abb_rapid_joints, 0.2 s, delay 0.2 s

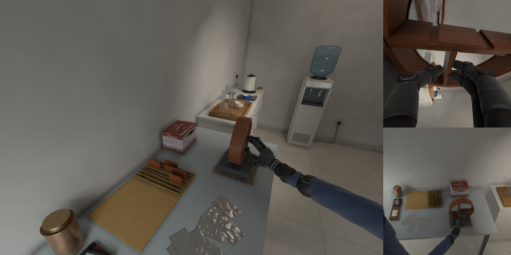R joints -21 9 58 82 0 20 20, 300 -1006 145, 62 -78 13, -5 12 99, 18, tips 0 -21 176, 15 20 178, -15 20 178. Torso joints 913. Base. Camera 509 -146 657, 11 -89 -45, -99 -12 0
MoveAbsJ [-20.6,9.4,57.6,82.1,-0.4,19.9,20.3], vmax, fine, tool0;
g_MoveTo 18.0;
Set_thumb [0.0,-20.6,176.2];
Set_index [15.2,19.8,177.6];
Set_middle [-15.2,20.0,178.2];
Set_torso [912.9];
Set_base [0.0,0.0,0.0];

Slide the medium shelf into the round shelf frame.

MoveAbsJ [-24.6,9.5,54.8,83.6,3.9,20.4,24.2], vmax, fine, tool0;
g_MoveTo 19.4;
Set_thumb [0.0,-21.9,176.4];
Set_index [15.2,20.1,177.6];
Set_middle [-15.2,19.9,178.2];
